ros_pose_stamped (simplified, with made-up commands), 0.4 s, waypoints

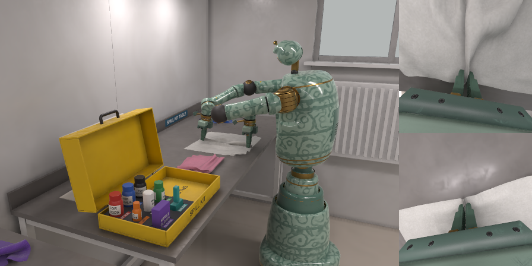R 595 48 15, 15 1 -99, -3 -100 -1, 4. L 303 56 14, 0 0 -100, -1 -100 0, 9. Base. Camera -252 1864 667, 41 -86 -30, -90 -43 -1
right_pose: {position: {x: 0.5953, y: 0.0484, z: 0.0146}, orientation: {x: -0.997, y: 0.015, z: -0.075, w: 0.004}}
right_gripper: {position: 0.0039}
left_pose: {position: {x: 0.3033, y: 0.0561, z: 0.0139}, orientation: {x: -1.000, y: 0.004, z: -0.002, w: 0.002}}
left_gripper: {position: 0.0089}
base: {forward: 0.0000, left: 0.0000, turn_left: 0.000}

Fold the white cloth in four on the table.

right_pose: {position: {x: 0.5960, y: 0.0476, z: 0.0270}, orientation: {x: -0.998, y: 0.019, z: -0.066, w: 0.003}}
right_gripper: {position: 0.0060}
left_pose: {position: {x: 0.3047, y: 0.0561, z: 0.0265}, orientation: {x: -1.000, y: 0.008, z: -0.006, w: 0.006}}
left_gripper: {position: 0.0043}
base: {forward: 0.0000, left: -0.0001, turn_left: 0.000}
